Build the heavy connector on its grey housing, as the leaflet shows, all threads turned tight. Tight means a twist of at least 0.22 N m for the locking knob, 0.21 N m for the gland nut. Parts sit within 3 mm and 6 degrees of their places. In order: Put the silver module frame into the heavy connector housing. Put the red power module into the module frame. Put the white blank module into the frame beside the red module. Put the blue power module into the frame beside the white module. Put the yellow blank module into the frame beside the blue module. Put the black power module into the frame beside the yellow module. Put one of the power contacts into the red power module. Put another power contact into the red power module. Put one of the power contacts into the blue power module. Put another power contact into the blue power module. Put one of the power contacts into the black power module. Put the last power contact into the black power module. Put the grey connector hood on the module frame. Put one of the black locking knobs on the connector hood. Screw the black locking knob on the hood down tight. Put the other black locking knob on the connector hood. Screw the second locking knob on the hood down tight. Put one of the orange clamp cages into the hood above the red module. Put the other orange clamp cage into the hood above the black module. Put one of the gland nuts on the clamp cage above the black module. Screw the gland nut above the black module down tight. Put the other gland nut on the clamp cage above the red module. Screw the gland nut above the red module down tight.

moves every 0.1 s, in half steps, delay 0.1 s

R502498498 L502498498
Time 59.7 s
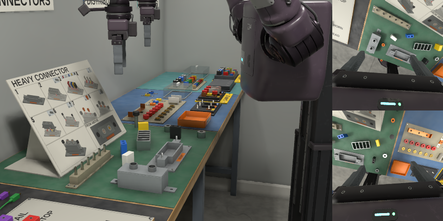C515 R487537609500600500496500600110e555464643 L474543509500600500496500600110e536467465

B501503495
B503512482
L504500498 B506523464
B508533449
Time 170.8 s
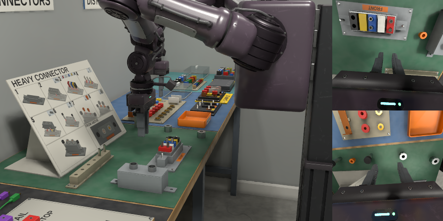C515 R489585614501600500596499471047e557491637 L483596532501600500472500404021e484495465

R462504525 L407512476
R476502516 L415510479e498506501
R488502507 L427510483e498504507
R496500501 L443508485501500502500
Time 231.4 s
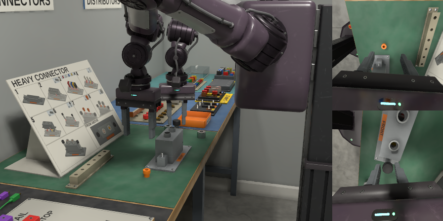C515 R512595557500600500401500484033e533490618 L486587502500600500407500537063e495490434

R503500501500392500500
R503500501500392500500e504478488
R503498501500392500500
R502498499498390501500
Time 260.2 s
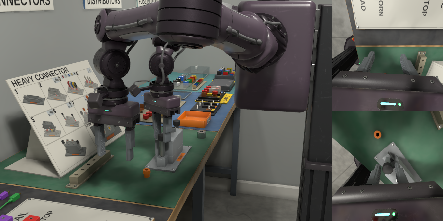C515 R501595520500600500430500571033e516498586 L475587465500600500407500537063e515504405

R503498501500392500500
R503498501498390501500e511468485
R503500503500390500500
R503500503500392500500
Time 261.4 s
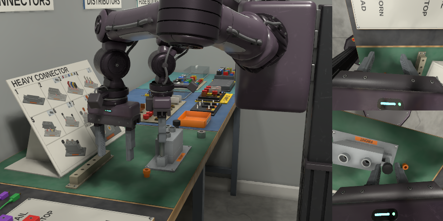C515 R501595519500600500513500401033e525478575 L475587464500600500407500537063e515504405

R503498501500390500500e503496490
R503498501500392500500e497502499
R501498504500392500500e497502499
R503500503500390500500e499502498
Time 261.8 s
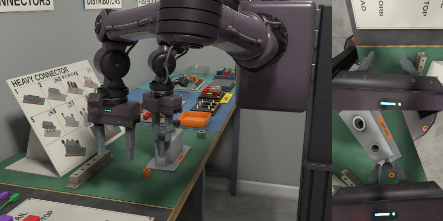C515 R501595519500600500582500443033e527475572 L475587465500600500407500537063e515504405

R503500501500392500500e499502498
R503498501500392500500e497502499
R503498501500390500500e497502499
R503500501500390500500e499502498
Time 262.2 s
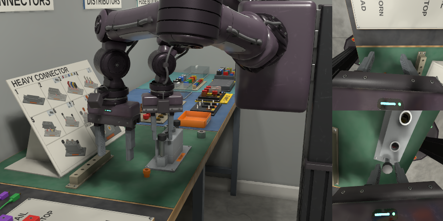C515 R501595520500600500595500532033e527475572 L475587464500600500407500537063e515504405

R503500501500392500500e499502498
R503498501500392500500e502496493
R503498501500390500500
R503498501500390500500
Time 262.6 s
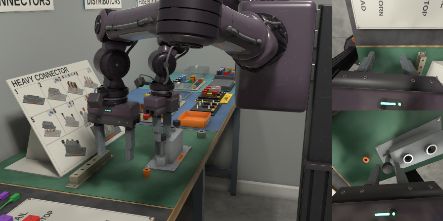C515 R501595519500600500549500587033e528474571 L475587465500600500407500537063e515504405

R503498501499398498467e506496489
R503500501500438500500
hold
R503498501500498500500
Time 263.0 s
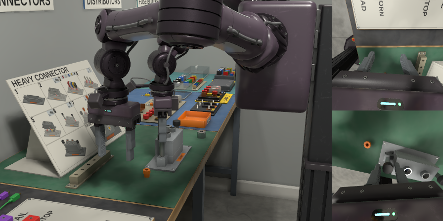C515 R501595520500600500492500600033e530472568 L475587464500600500407500537063e515504405

R503498501
hold
hold
hold
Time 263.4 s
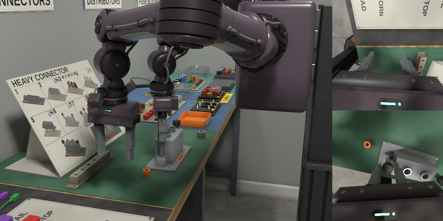C515 R501595520500600500492500600025e530472568 L475587464500600500407500537063e515504405

hold
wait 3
R503498501500546500500
R503498501500592500500
R503498501500608500500
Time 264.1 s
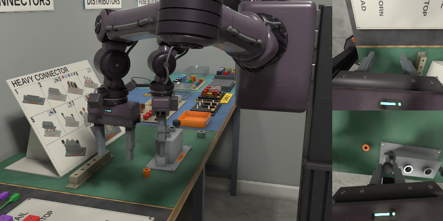C515 R501595520500600500516500599024e529473570 L475587464500600500407500537063e515504405

R503498501500608500500
R503498501500608500500
R503498501500610500500
R503498501500610500500
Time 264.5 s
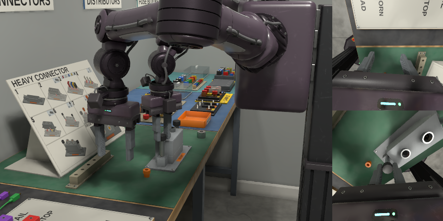C515 R501595519500600500589500545024e523481577 L475587464500600500407500537063e515504405

R503498501500608500500
R503498501500608500500
R503498501500610500500
R503498503500610500500e487528516
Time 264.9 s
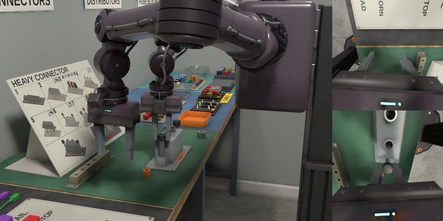C515 R501595519500600500597500475024e520486581 L475587464500600500407500537063e515504405

R503498503501608502500
R503498501501608502500
R503498501500610500500
R503498501500610500500
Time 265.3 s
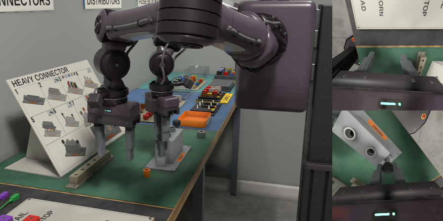C515 R501595519500600500546500411024e517493585 L475587464500600500407500537063e515504405

R504498500500608500500e492526507
R504498500500608500500e495518504
R504498500500610500500e499502498
R504498500500610500500e499502498
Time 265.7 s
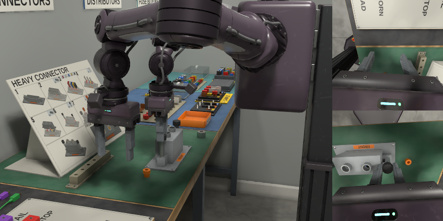C515 R501595520500600500456500410024e515498587 L475587465500600500407500537063e515504405

R504498500501608502500e499500498
R504498500500608500500e497506499
R503498501500608500500e499500498
R503498501500610500500e499504498
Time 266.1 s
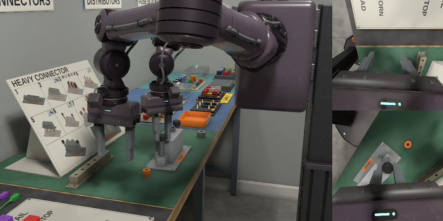C515 R501595520500600500404500472024e515499587 L475587465500600500407500537063e515504405

R503498501500610500500e500498496
R503498501500610500500e499500498
R503498501500610500500e500496496
R503498501500608500500e499502498
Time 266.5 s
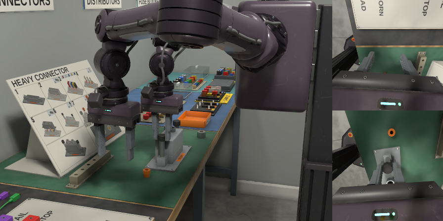C515 R501595520500600500410500543024e515499587 L475587465500600500407500537063e515504405

R503498501500602500510
R503498501500564500509
hold
hold
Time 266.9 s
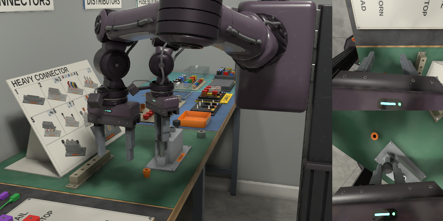C515 R501595520500600500449500586031e515501588 L475587465500600500407500537063e515504405

R503498501500500500500
R503500501
hold
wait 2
R503498501500454500500
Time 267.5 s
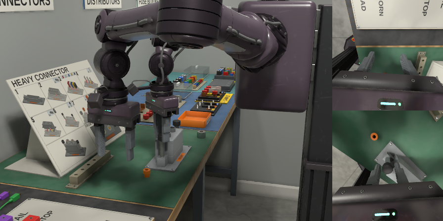C515 R501595520500600500450500586033e515501588 L475587465500600500407500537063e515504405

R503498501500408500500e506472489
R503498501500392500500
R505498502500390500500
R503500501498390501500e510470488
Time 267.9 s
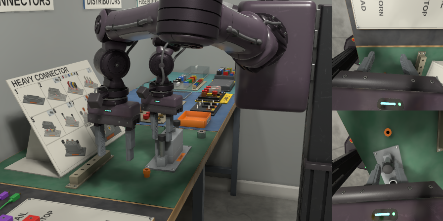C515 R501595519500600500407500537033e516497586 L475587464500600500407500537063e515504405

R503500501498392501500
R503498503500392500500
R503498501500392500500e514468480
R501498502500392500500
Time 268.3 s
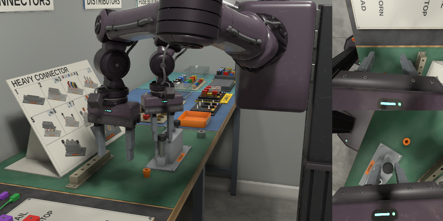C515 R501595520500600500410500457033e518490583 L475587465500600500407500537063e515504405

R503498501500390500500
R503498501500390500500
R503498501498392501500e517468476
R503500501498392501500
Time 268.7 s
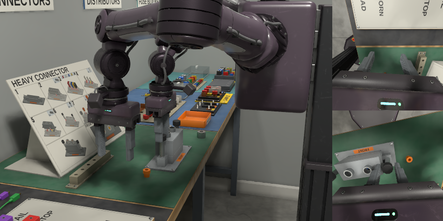C515 R501595519500600500472500404033e522483579 L475587464500600500407500537063e515505405

R503498501500390500500
R503498501500392500500
R503498501500392500500
R503500503500392500500e510488486
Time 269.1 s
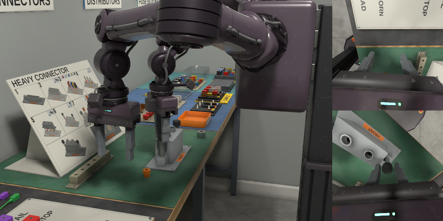C515 R501595519500600501561500420033e527476572 L475587464500600500407500537063e515504405

R503498501498392501500e499502498
R503498501498392501500e500502500
R503500503500390500500e500500496
R503500503500390500500e496504500
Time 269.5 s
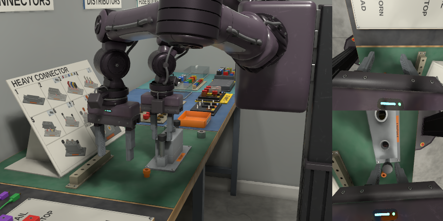C515 R501595520500600500600500491033e527475572 L475587465500600500407500537063e515504405

R502498499500392500500e497502499
R502498499500392500500e500502496
R503498501500392500500e497504499
R503498503500392500500
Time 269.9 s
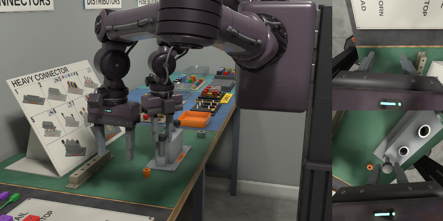C515 R501595519500600500574500567033e527475572 L475587464500600500407500537063e515504405

R503500503500390500500
R503500501500390500500e509492484
R503498501500400500467e502498493
R501498502500438500500
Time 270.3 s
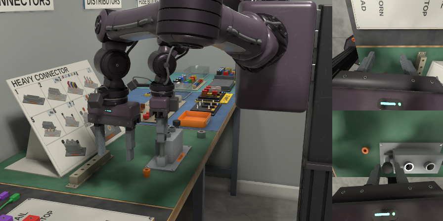C515 R501595519500600500510500599033e529473569 L475587464500600500407500537063e515504405

R501500502500478500500
hold
R504498500
hold
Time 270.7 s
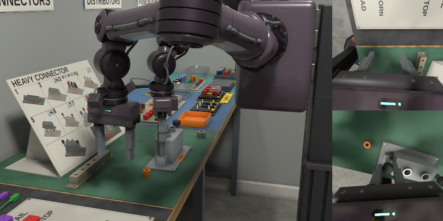C515 R501595520500600500492500600024e530472568 L475587464500600500407500537063e515504405

hold
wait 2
R504498500500546500500
R504498500500592500500
R503498501500608500500
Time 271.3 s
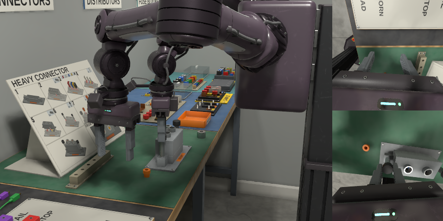C515 R501595520500600500526500597024e528474571 L475587464500600500407500537063e515504405

R504498500500610500500
R504498500500612500500
R504498500498610501500
R503498501498610501500
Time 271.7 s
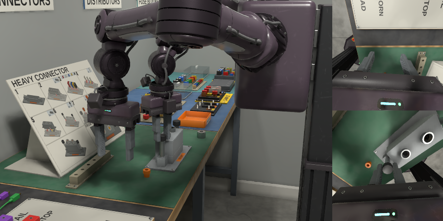C515 R501595520500600501589500546024e523481577 L475587464500600500407500537063e515504405

R503498501498610501500
R503498501498608501500
R503498501500608500500e487528516
R503498501500610500500
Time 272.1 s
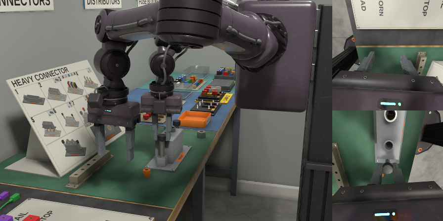C515 R501595520500600500597500475024e520486581 L475587464500600500407500537063e515504405

R503498501500610500500
R503498501500608500500
R503498501500608500500
R503498501500610500500e491528510
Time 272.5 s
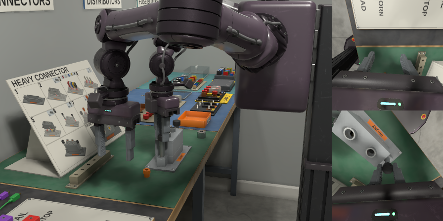C515 R501595520500600500547500412024e517493585 L475587464500600500407500537063e515504405

R503498501500610500500
R503498501500608500500e493522505
R503498501501608502500e497504499
R503498501501610502500
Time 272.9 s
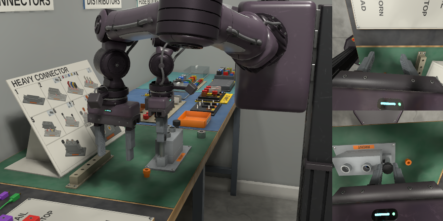C515 R501595520500600500466500406024e515499587 L475587465500600500407500537063e515504405

R503498501500610500500e500500500
R503498501500610500500e500498496
R503498501500608500500e501494497
R503498501500608500500e499500498
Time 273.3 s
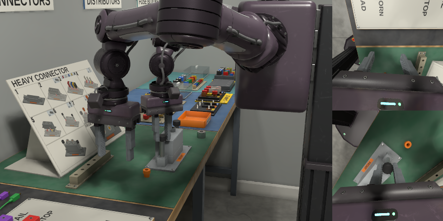C515 R501595519500600500407500462024e515499587 L475587464500600500407500537063e515504405

R503498501500610500500e500496496
R503498501500610500500
R503498501500608500500e499504498
R503498501500608500500e500498496
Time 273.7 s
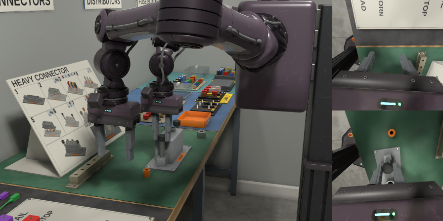C515 R501595519500600500410500543024e515500587 L475587464500600500407500537063e515504405

R503498501500602500510
R503498501500564500509
R503498501500522500500
hold
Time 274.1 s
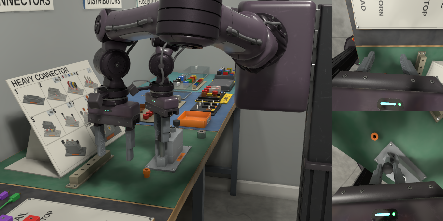C515 R500595519500600500450500586034e515501588 L475587465500600500407500537063e515504405

hold
hold
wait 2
R505498502500454500500e503484492
R505498502500408500500
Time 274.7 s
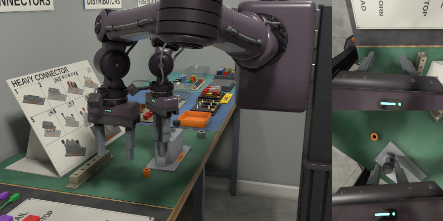C515 R501595519500600500445500584033e515501588 L475587465500600500407500537063e515504405

R503498501500392500500
R501500502500392500500e510468486
R501500502498392501500
R503498501498390501500
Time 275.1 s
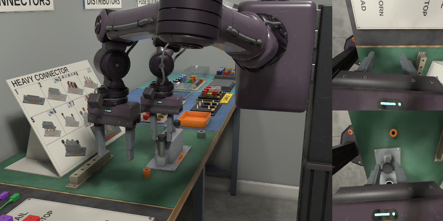C515 R501595520500600500402500518033e516495585 L475587464500600500407500537063e515504405

R503498501500390500500e512468480
R503498501500392500500
R503498501500392500500
R503498501500392500500e514470480
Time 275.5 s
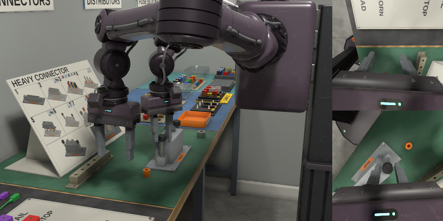C515 R501595519501600500421501439033e519488582 L475587464500600500407500537063e515504405

R503498501498390501500
R503498501498390501500
R503500503500392500500e517470472
R503500503500392500500
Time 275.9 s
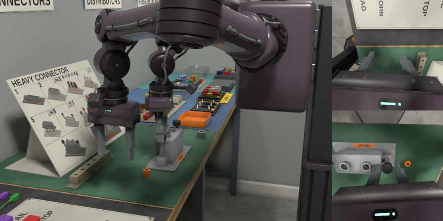C515 R501595519500600500492500400033e522482578 L475587465500600500407500537063e515504405

R503498501498392501500
R503498501498392501500e513484482
R503498501500390500500e509490484
R503498501500390500500e502500493
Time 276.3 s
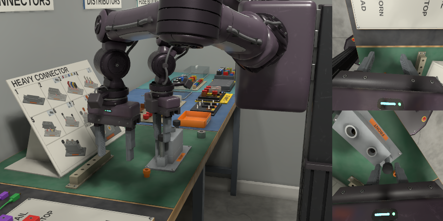C515 R501595520500600500576500435033e527475572 L475587465500600500407500537063e515504405

R503498501500392500500e496506501
R503498501498392501500e499502498
R503500501498392501500e499502498
R503500501500392500500e496506500
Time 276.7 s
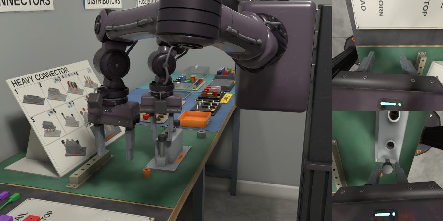C515 R501595520500600500600500501033e527475572 L475587465500600500407500537063e515504405

R503498501500390500500e498502494
R503498501500390500500e499500496
R503500501500392500500
R503500501500392500500
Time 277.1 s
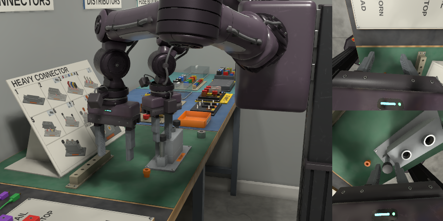C515 R501595519500600500566500575033e527475572 L475587465500600500407500537063e515504405

R503498503500392500500e511490483
R503498501500398500467e503496492
R501498502500438500500
R501498502500478500500
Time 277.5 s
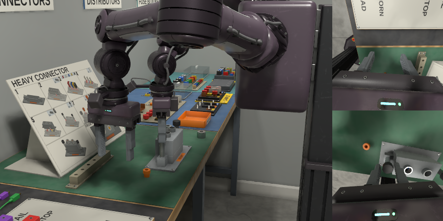C515 R501595520500600500496500600033e529473569 L475587464500600500407500537063e515504405

hold
hold
hold
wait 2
R504500500500546500500
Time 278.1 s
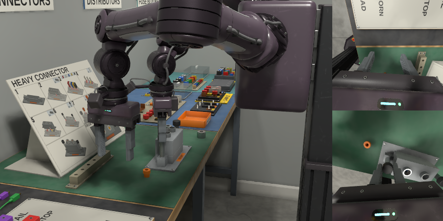C515 R501595520500600500492500600024e530472568 L475587464500600500407500537063e515504405

R504500500500594500500
R504500500500608500500
R504500500500608500500
R504500500500610500500
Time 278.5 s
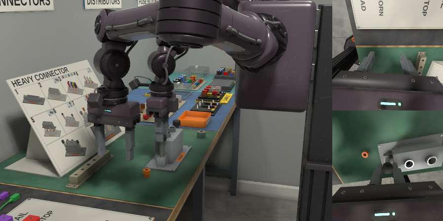C515 R501595520500600500554500584024e525477574 L475587465500600500407500537063e515504405

R503500501500610500500
R503500501500610500500
R503500501500608500500
R503500501498608501500
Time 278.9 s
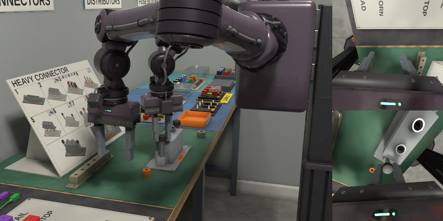C515 R501595520500600501597500526024e522483578 L475587464500600500407500537063e515504405

R503500501498610501500e487528516
R503500501500610500500
R503500501500610500500
R503500501500610500500
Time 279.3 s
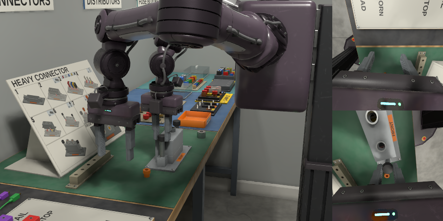C515 R501595520500600500578500438024e518491584 L475587464500600500407500537063e515504405

R503500501500608500500
R503500501500608500500
R503500501500608500500
R503500501500608500500e493524505
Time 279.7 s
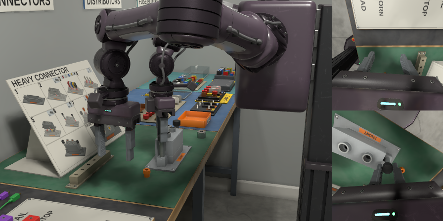C515 R501595520500600500517500401024e516497586 L475587464500600500407500537063e515504405

R503500501500610500500e499502498
R503500501500610500500
R503500501500608500500e500498496
R503500501500608500500e500496496
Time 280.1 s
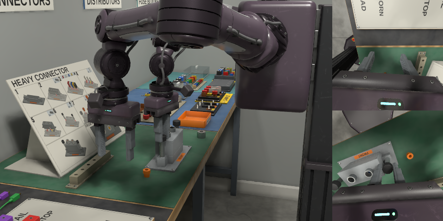C515 R501595519500600500438500421024e515500588 L475587464500600500407500537063e515504405

R503500501500610500500e500496494
R503500501500610500500e499504496
R503500501500608500500e499504496
R503500501500610500500e499504496
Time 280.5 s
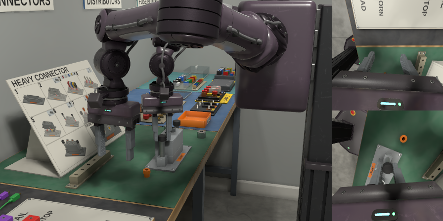C515 R501595519500600500400500492024e515499587 L475587465500600500407500537063e515504405

R503500501500610500500e499500498
R503500501500610500500e499502496
R503500501500602500510
R503500501500562500509
